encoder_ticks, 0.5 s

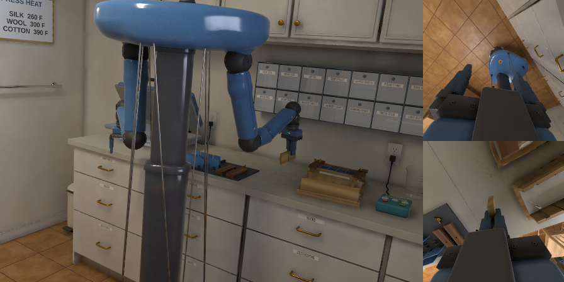R joints 40 13 109 0 -114 -2, 417 -497 161, 12 -9 -99, -62 -78 0, 11. L joints 30 -14 127 0 -113 -15, 300 343 91, 0 0 -100, 26 -97 0, 94. Torso joints 824. Base. Camera -1530 -348 591, 97 13 -21, 15 -99 9
2505,2196,3294,2053,752,2031,11,2390,1886,3491,2049,766,1877,94,824,0,0,2048

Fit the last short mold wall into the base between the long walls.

2667,2252,3210,2052,751,1691,0,2390,1886,3491,2048,766,1877,94,824,0,0,2048
